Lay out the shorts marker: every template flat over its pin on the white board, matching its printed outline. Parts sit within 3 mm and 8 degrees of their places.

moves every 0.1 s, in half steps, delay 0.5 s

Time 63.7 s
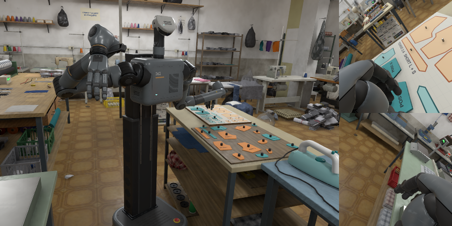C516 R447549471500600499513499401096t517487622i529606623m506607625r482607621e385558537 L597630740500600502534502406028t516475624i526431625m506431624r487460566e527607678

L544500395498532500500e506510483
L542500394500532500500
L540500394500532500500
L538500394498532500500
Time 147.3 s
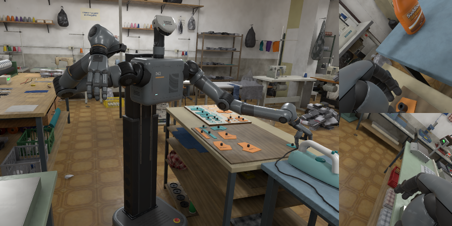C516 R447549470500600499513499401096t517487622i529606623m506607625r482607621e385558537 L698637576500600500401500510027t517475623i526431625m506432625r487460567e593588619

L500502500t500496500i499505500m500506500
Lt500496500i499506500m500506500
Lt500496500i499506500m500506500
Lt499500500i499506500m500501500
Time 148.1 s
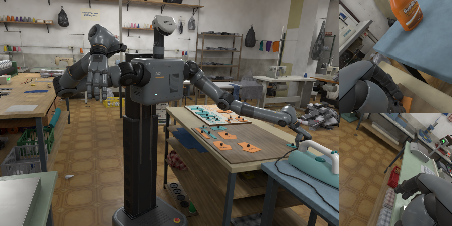C516 R447549471500600499513499401096t517487622i529606623m506607625r482607621e385558537 L698642576500600500401500510007t517467624i524443625m506444625r487460567e593588618

L500476502t501492498r500500497
L497462508i500503499r500500497
L492454515500502500500r500500497
L483456534500504500500
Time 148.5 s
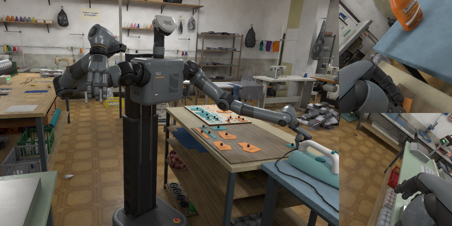C516 R447549471500600499513499401096t517487622i529606623m506607625r482607621e385558537 L698642576500600500401500510006t517467624i524444625m506445625r487460566e593588618

L475466555500506500500i500504498m500504498r500500497
L466478578500508502500t500492498i500505498m500505498
L458488593500508502500t500491497r500499497
L453496601500508500500
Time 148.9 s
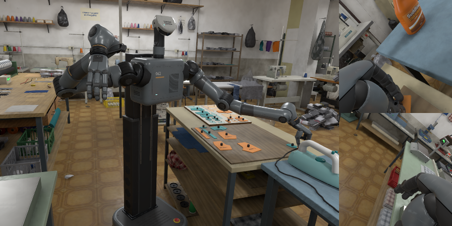C516 R447549470500600499513499401096t517487622i529606623m506607625r482607621e385558537 L697634577500600500401500511004t518465623i524444625m506445625r487460562e593589621

L453500601500508500500
L453500601500506502500r500499499
L453500601500506502500
L453502601500508502500
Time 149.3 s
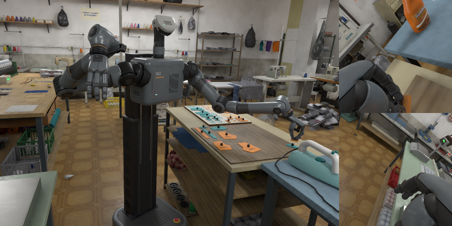C516 R447549471500600499513499401096t517487622i529606623m506607625r482607621e385558537 L690629592500600500401500516004t518465623i524445624m506445625r487459559e587598635

L453502601500508502500
L453502601502508500500
L453502601502506500500
L453500599500506502500
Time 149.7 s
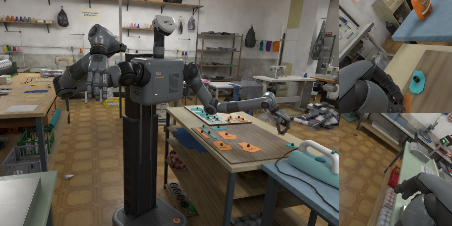C516 R447549470500600499513499401096t517487622i529606623m506607625r482607621e385558537 L680629614501600500402501521003t518465623i524444624m506445625r487458557e576605652

L453500599500508502500
L453500601500508500500
L453500601500506500500
L453500599500506502500
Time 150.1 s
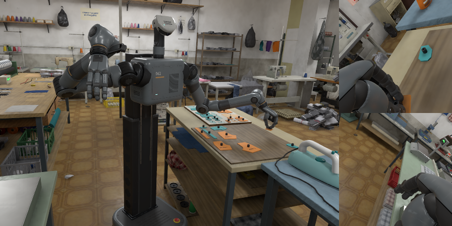C516 R447549471500600499513499401096t517487622i529606623m506607625r482607621e385558537 L670629636501600500404501527003t518465623i524444624m506445625r487458557e564607666

L453500599500508502500
L453500599500508500500t499491498r500499499
L453500599500506500500
L453502599500506502500
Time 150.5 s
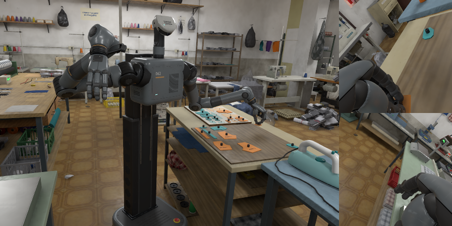C516 R447549471500600499513499401096t517487622i529606623m506607625r482607621e385558537 L659629657501600500405501532003t518465623i524444624m506445625r487458557e551606677

L455502599500508502500
L458504591500508500500
L461508582500506500500
L470518563500506500500
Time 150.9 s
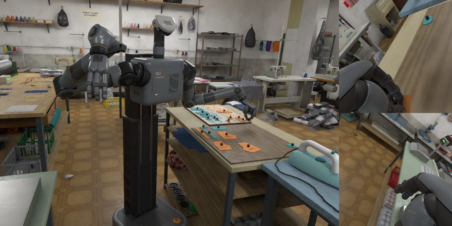C516 R447549471500600499513499401096t517487622i529606623m506607625r482607621e385558537 L649629678501600500407501537003t517465623i524444624m506445625r486457556e541602685

L478528546502506500500
L488530527502506500500
L494524515
L497512506
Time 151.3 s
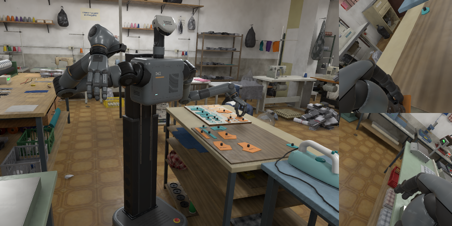C516 R447549471500600499513499401096t517487622i529606623m506607625r482607621e385558537 L640630698500600500409500542003t517465624i524444624m506445625r486457556e534598690

L498504500
hold
hold
L500500500500502500500
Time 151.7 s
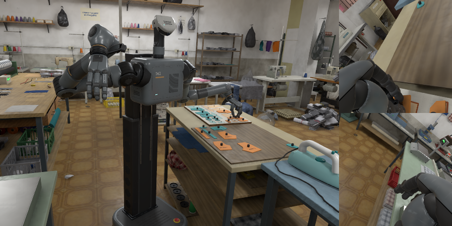C516 R447549471500600499513499401096t517487622i529606623m506607625r482607621e385558537 L636635705500600500411500546003t517465624i524444624m506445625r486457556e532597691

L500500500500514500500
L500500500500528500500
L502500500498534500500
L502502500498532500500
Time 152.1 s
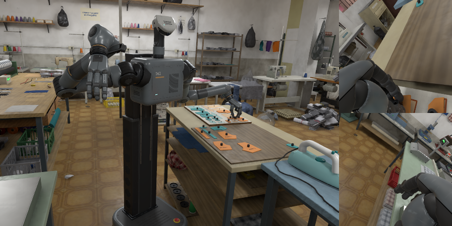C516 R447549471500600499513499401096t517487622i529606623m506607625r482607621e385558537 L636636705500600501411500546003t517465624i524444624m506445625r486457556e532597691

L500506500500520500500
L500510500
L500510500
L500510500500500500500
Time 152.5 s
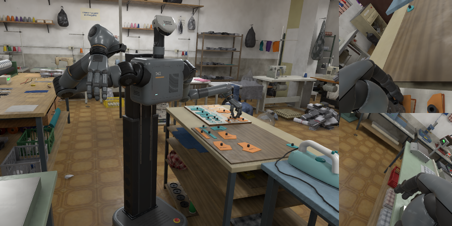C516 R447549471500600499513499401096t517487622i529606623m506607625r482607621e385558537 L636636705500600500420500560003t517465624i524444624m506445625r486457556e535595693

L500512500
L500512500
L500510500
hold
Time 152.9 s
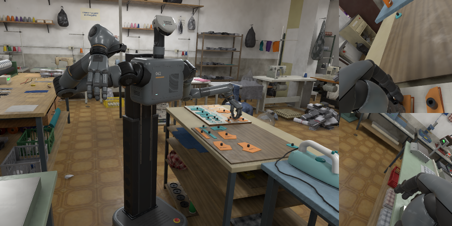C516 R447549471500600499513499401096t517487622i529606623m506607625r482607621e385558537 L636638705500600500426500567003t517465624i524444624m506445625r486457556e537594694

hold
hold
L500504500t499492497i500503499
Lt500497499i500501500m500502499
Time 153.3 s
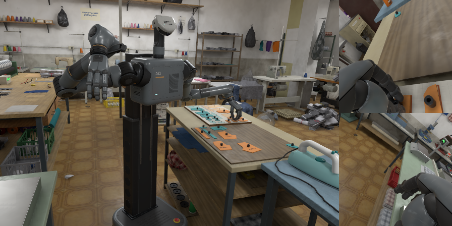C516 R447549471500600499513499401096t517487622i529606623m506607625r482607621e385558537 L636640705500600500426500567003t517465624i524444624m506445625r486457556e537595693

Lt500501500i500499500m500499500
Lt500501500i500499500
Lt500502500i500498500m500498500
Lt500503500i500498500m500497500
L500494500t500505500i500495500m500494500r500500501
L500484498t500512500i501489499m500487499r500501505
L505466493t500510500i501489500m500488500
L509456481t500505500i501493500m500493500r500501505
L522462458500502500500r500501505
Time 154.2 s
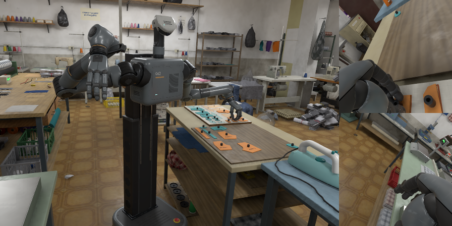C516 R446549471500600499513499401096t517487622i529606623m506607625r482607621e385558537 L636640705500600500426500567008t517467623i525442625m506442625r486457556e537595693

L532474438t500499500r500501505
L543486417r500501504
L551494404
L553498400500502500500
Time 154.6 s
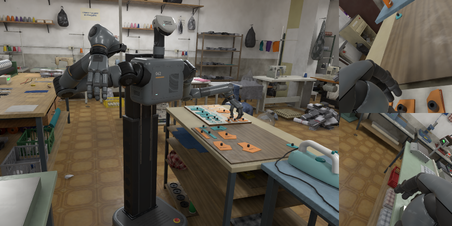C516 R447549471500600499513499401096t517487622i529606623m506607625r482607621e385558537 L637634703500600500426500567029t517477623i526431624m506431625r487458561e537594694

L553498400
L552500398
L552500398
L551500400500502500500
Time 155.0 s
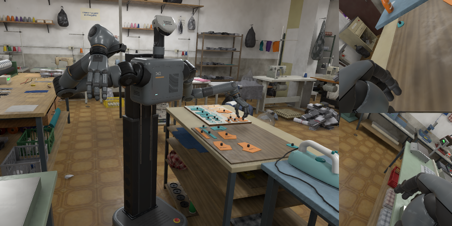C516 R447549471500600499513499401096t517487622i529606623m506607625r482607621e385558537 L646630686500600500426500568028t517476623i526431624m506431625r487459566e543595692

L553500400
L554500398
L552500398498502498500
L549500399
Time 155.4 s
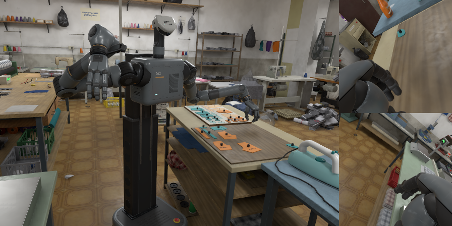C516 R447549471500600499513499401096t517487622i529606623m506607625r482607621e385558537 L657630664500600500427500568028t517476623i526431624m506431625r487459566e554597687

L551498400500502498500
L551498400
L554500398500502500500
L552500398
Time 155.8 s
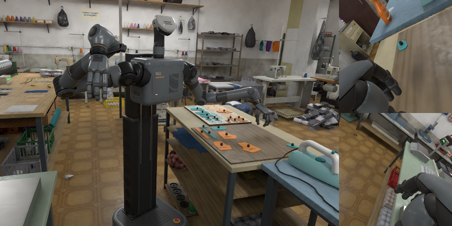C516 R447549471500600499513499401096t517487622i529606623m506607625r482607621e385558537 L669630643500600500428500569028t517476623i526431624m506431625r487459566e567597678

L551500400
L546504407500502498500
L541512417
L533522436
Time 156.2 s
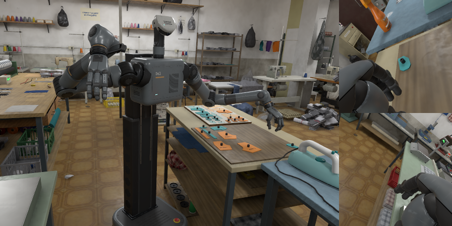C516 R447549471500600499513499401096t517487622i529606623m506607625r482607621e385558537 L680630621499600500429499570028t517476623i526431624m506431625r487459566e581596666

L522530454498502498500
L514530474
L506524485
L503512494
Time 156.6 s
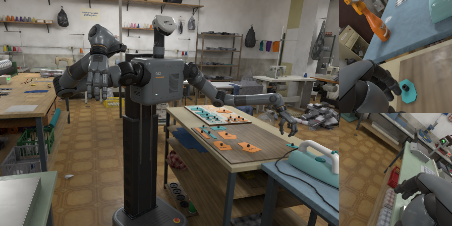C516 R447549470500600499513499401096t517487622i529606623m506607625r482607621e385558537 L690631601499600501429499571028t517476623i526431624m506431625r487459566e592591649

hold
hold
L500510500t500498500i500501500m500503500
L500518500t500496500i500504500m500505500
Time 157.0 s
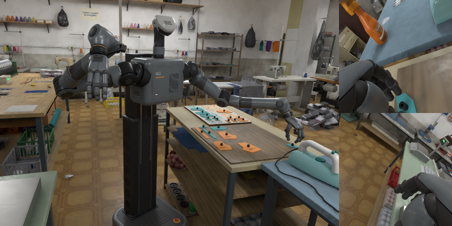C516 R447549471500600499513499401096t517487622i529606623m506607625r482607621e385558537 L694637594500600500430500571028t517476623i526431624m506431625r487459566e595589642

L500520498m500505500
L500514498t499496500i500504500m500505500
L500508500t499497500i500504500m500505500
Lt500497500i500504500m500505500
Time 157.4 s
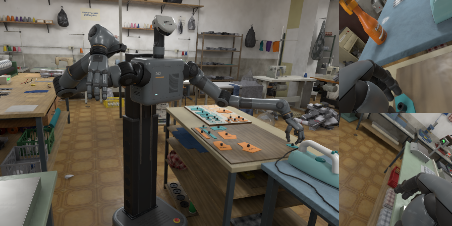C516 R447549471500600499513499401096t517487622i529606623m506607625r482607621e385558537 L694638594500600500430500571028t517475623i526431624m506431625r487459566e595589641

Lt500496500i500504500m500505500
Lt500496500i500504500m500505500
Lt500496500i500504500m500505500
Lt500496500i500504500m500505500
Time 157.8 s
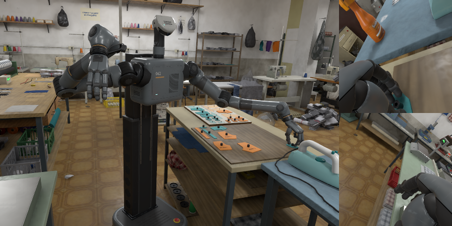C516 R447549470500600499513499401096t517487622i529606623m506607625r482607621e385558537 L694641594500600500430500571017t517471623i525436624m506438625r487459566e595589640

Lt500498500i500504500m500505500
L500498500t500499500i500500499m500501499
L500488500t501495498i500501499m500502498
L500476502t501490497i500503499m500503498r500500497
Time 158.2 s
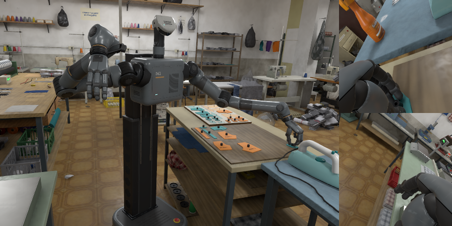C516 R447549471500600499513499401096t517487622i529606623m506607625r482607621e385558537 L694641594500600500430500571008t517467623i525441624m506444625r487459566e595589640

L495464505t501489497i500504499m500504498
L488454513500502500500i500505499m500505498r500500497
L472456529500504500500i500505498r500500497
L458464543500504502500t500493498r500500497
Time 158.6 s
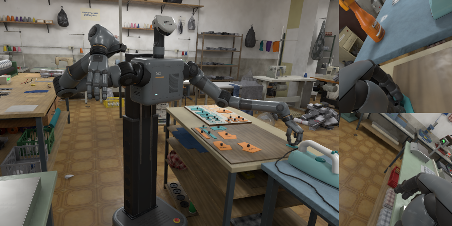C516 R447549471500600499513499401096t517487622i529606623m506607625r482607621e385558537 L694640594500600500430500571006t517466624i525442624m506445625r487459566e595589640

L440480559500504502500t500494498i500504499
L426492571500506502500t500493498i500504499r500500497e440536577
L419500578500506502500t500492498i500505499
L419500578500506502500t500492497r500499497
